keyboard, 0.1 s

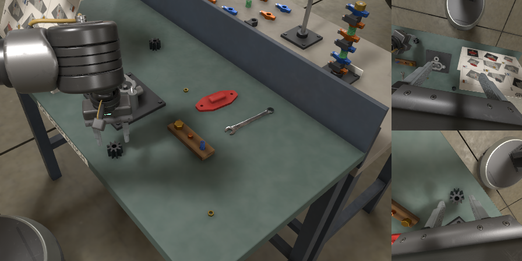R -192 745 691, 0 100 0, -98 0 -21, 56. L -380 436 902, 0 100 0, -62 0 79, 110. Base. Camera 803, 2 72 70, 100 -2 0

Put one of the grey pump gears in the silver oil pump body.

R> f6
